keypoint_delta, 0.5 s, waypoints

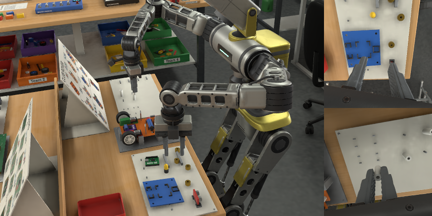R -159 852 1548, 0 100 1, -30 -1 95, 12. L 1 798 1031, 0 100 0, 100 0 -2, 38. Base. Camera 948, -2 53 85, 100 5 0

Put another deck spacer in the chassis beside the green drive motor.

R523480382494499508506499488 L500500500 B500500500
